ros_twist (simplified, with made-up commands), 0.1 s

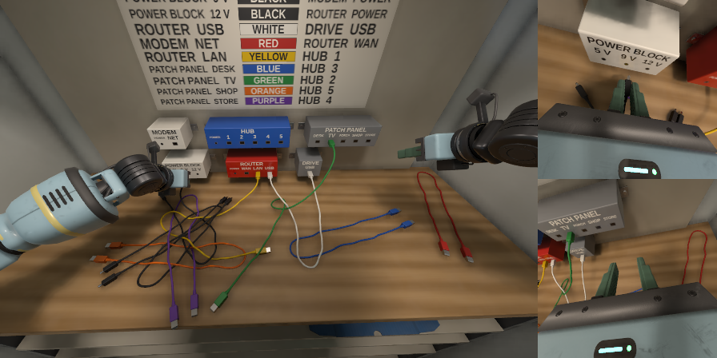R 588 -351 222, 76 8 -64, 10 -100 -1, 34. L 660 279 69, 71 -1 -70, 1 -100 2, 11. Base. Head 0 40. Camera 187 0 479, 76 0 -64, 0 -100 0

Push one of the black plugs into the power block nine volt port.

right_twist: {linear: {x: 0.000, y: 0.000, z: 0.000}, angular: {x: 0.00, y: 0.00, z: 0.00}}
right_gripper: {position: 0.034}
left_twist: {linear: {x: 0.011, y: 0.011, z: 0.005}, angular: {x: 0.00, y: 0.00, z: 0.00}}
left_gripper: {position: 0.000}
cmd_vel: {linear: {x: 0.000, y: 0.000}, angular: {z: 0.00}}
head: {pan: 0.00, tilt: 0.00}
